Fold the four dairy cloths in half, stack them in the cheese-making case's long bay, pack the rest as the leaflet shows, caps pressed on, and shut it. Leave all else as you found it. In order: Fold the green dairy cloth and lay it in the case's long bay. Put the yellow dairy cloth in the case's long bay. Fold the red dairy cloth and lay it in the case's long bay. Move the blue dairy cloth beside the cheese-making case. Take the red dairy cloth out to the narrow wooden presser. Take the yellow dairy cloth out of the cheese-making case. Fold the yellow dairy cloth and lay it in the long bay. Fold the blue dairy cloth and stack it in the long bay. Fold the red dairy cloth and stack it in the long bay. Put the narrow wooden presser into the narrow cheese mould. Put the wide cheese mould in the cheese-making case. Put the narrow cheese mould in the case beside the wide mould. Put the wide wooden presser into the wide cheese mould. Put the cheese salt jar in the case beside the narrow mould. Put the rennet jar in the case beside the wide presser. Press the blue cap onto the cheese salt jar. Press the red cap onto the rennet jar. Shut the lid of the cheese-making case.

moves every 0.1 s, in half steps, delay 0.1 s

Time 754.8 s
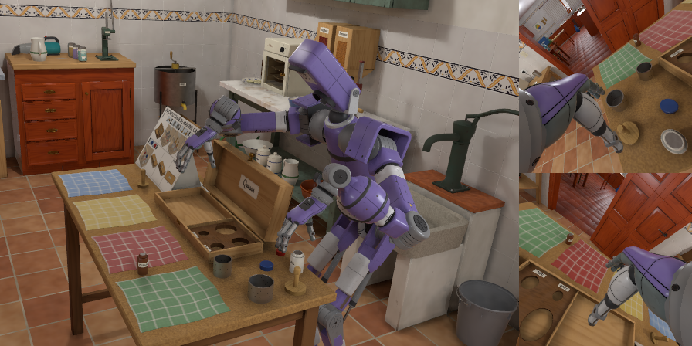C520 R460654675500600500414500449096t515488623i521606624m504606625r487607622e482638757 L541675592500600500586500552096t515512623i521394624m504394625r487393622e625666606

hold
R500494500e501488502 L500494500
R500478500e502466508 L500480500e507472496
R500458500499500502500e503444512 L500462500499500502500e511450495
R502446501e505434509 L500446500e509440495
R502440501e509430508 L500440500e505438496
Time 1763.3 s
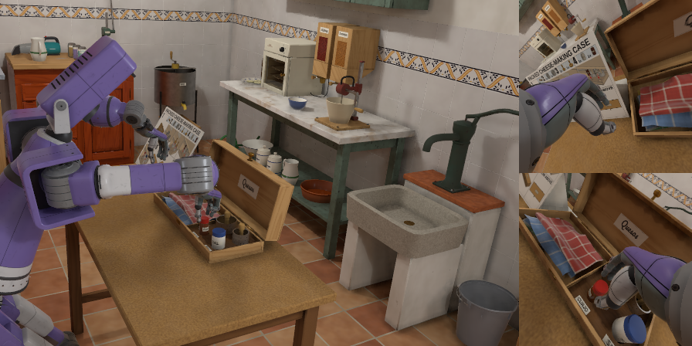C520 R469691660493599508553497585044t515517624i524576626m507576625r490540566e469618564 L416670734500600500441500419040t515481624i521426626m504425626r488425621e325625712

R507462452496512499500e500466458 L546464472503508497500
R511474432496518499500e502474445 L557462466505512496500
R513482425495520497500e499484440 L560460463507514494500
R512484421495520497500e497486434 L563458460507514494500
R512484421495518497500e493482435 L562460463507512494500
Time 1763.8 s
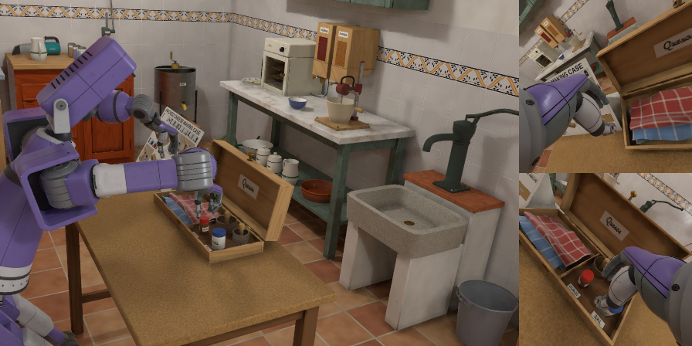C520 R471682646495600506563499578044t515517625i524576626m507576625r490540566e469611552 L428661727504600504435505424042t515481624i521425626m504425626r488424621e335623713

R513482423495518497500 L560462463507512494500
R513482425495520497500 L562460463506514492500
R513484423495520497500 L562462463507514494500
R515484423495520497500 L563462465507514494500
R517484424495520497500e481494437 L565464466507512494500e552480493
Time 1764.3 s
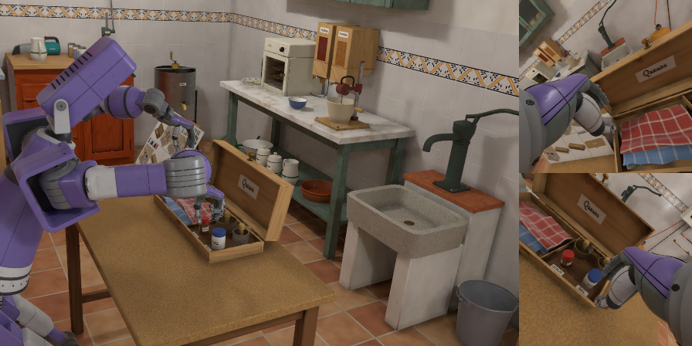C520 R474677625499600503576499565044t515517624i524576626m507576625r490540566e466609535 L445650717510599509427513433042t515481624i521425626m504425626r488424621e349620713

R520486425496518499500e477496438 L571470473506510492500
R525486428496516501500e475502438 L575476480505510494500
R527488429498518501500e474508439 L578482483503510495500
R529488431500518500500 L578482483503508495500
R527488429500516500500 L576486484503508495500
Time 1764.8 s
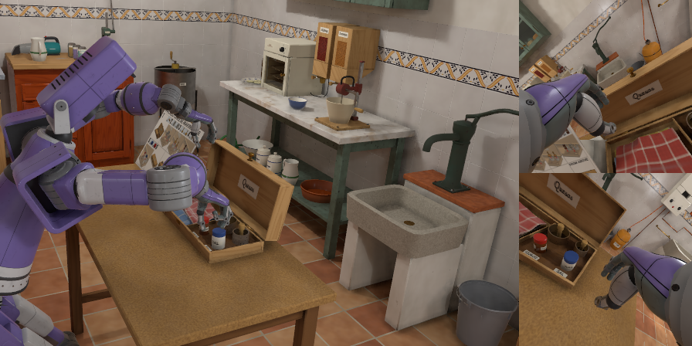C520 R480673605500600500586500552044t515517624i524576626m507576625r490540566e460609517 L464643710516598511421520442042t515481624i521425626m504425626r488424621e365616710

R528486431498516501500 L576484484505508494500
R529488429498518501500 L577484485505508494500
R529488431500518500500 L580484487503508495500e561488467
R528490433500516500500 L579490491503506495500
R527490436500514500500 L576498496503506495500
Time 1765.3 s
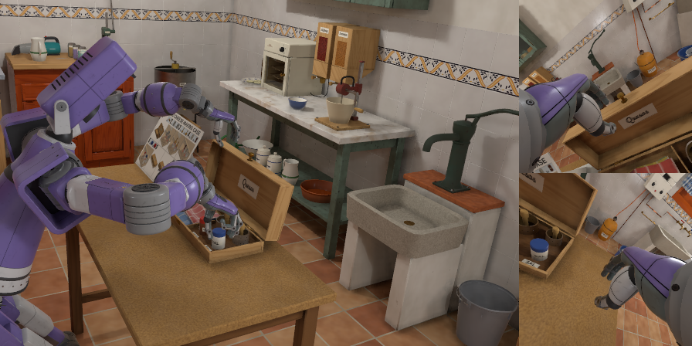C520 R487670586500600501593500537044t515517624i524576626m507576625r490540566e451616502 L485639706520597513418524448042t515482624i521425626m504425626r488424621e383614702

R525492443498514501500 L571514508
R521494452498512501500 L561530517
R517496466499508498500 L543544519
R513496475499506498500 L525550513
R508498483500504500500 L513544509
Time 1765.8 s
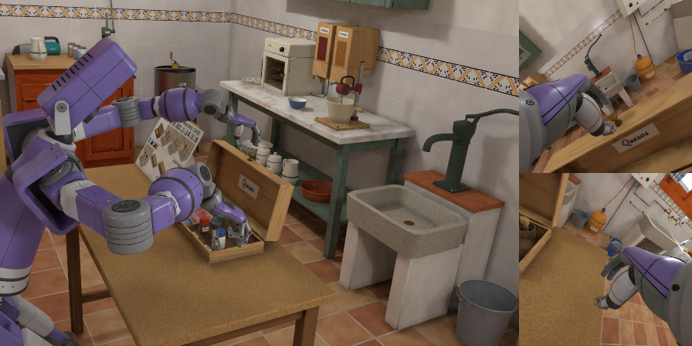C520 R493668572500600500596500527044t515517624i524576626m507576625r490540566e444622494 L503643707522597513417525451042t515482624i521425626m504425626r488424621e397617692

R503498491500504500500 L506530505
L503516503
hold
R500500500
hold
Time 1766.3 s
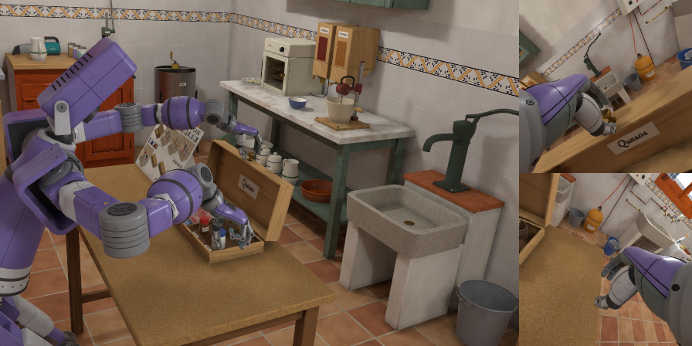C520 R494668570500600500597500524044t515517624i524576626m507576625r490540566e442622493 L504650709523597513417526451042t515481624i521425626m504425626r488424621e398620691

Lt500497500i500503500m500503500r500502500
Lt500495500i500506500m500506500r500505500
Lt500495500
Lt500496500i500506500m500506500r500504500
Lt500496500i500506500m500506500r500504500
Li500506500m500506500r500504500
Lt500496500i500506500m500506500r500504500
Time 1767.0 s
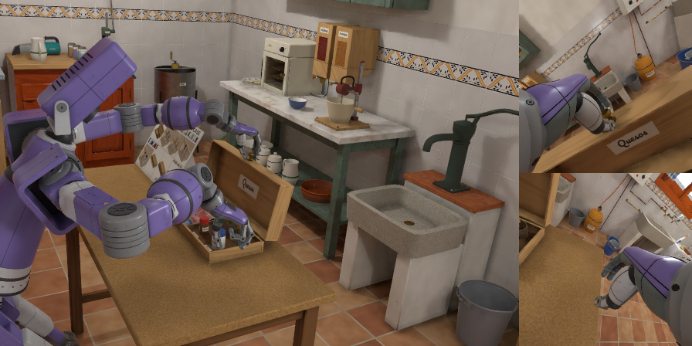C520 R494668570500600500597500524044t515517624i524576626m507576625r490540566e442622493 L504650709522597513417526451028t515475624i521433626m504433626r488430621e398620692

Lt500496500i500506500m500506500r500504500
Lt500496500i500506500m500506500r500504500
L500502500t500496500i500501499m500501499r500504500
Lt500496500i500500499r500504500
L498502501t500496499i500506499m500504499r500508500
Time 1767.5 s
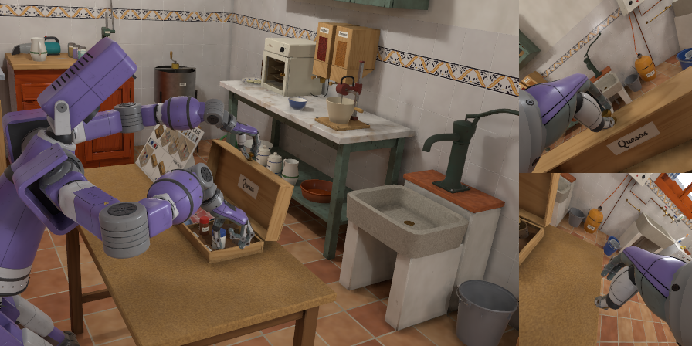C520 R494668570500600500597500524044t515517624i524576626m507576625r490540566e442622493 L505650709523597513417526451017t515471624i521439626m504439626r488437621e398620691

Lt500492497i500510498m500507498r500509500
Lt501488496i499513497m500508498
Li499511496
Lt501487496i499509497
L493500498
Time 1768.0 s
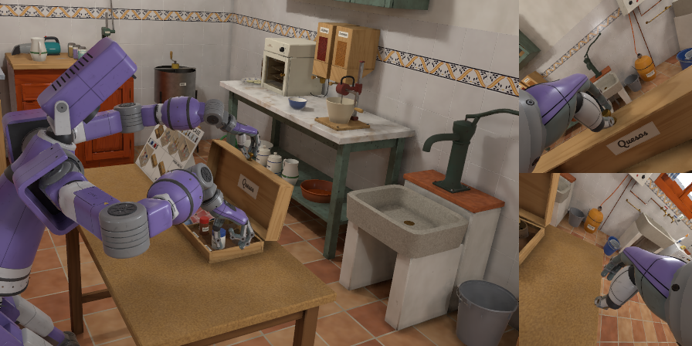C520 R495668570500600500597500524044t515517624i524576626m507576625r490540566e442622493 L505650709523596513417526451014t516470624i521441626m504440626r488446621e398621692

L488498493502500499500e484492511
L483494491501500498500
L478492488501500496500
L470492482503500495500t500488497m501504498
L462490478503500495500t500488497m501505498
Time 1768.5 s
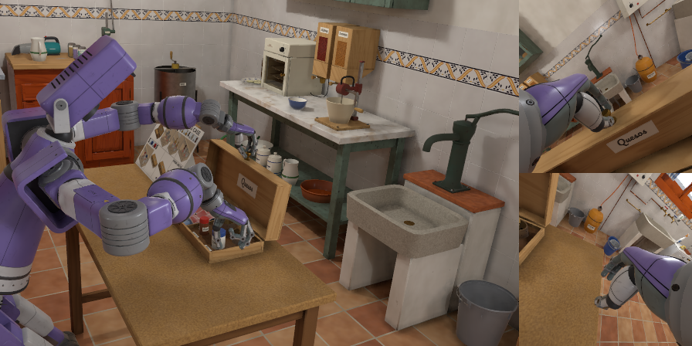C520 R494668570500600500597500524044t515517624i524576626m507576625r490540566e442621493 L501650707525596514417528451014t516469624i521441626m504440626r488447621e394620695

L460490477503500495500t500493498i500507497m500504498
L457490475504500493500t500491497i499508497m500504498
L452492472504500493500t500489497e456498528
L450494471504500493500t500487496e457498525
L452494472505500494500e464498519
